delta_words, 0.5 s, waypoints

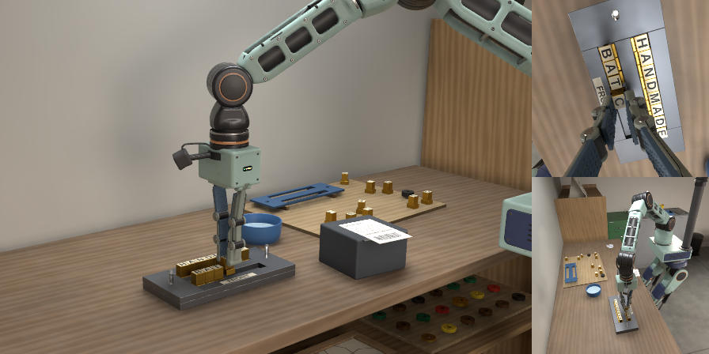R -53 432 1183, 1 100 0, -64 1 77, 14. Base. Camera 1298, 1 25 97, 100 -2 0

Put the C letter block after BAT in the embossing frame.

R left 3 down 1 near 1 tipaway 0 close 7 B500500500
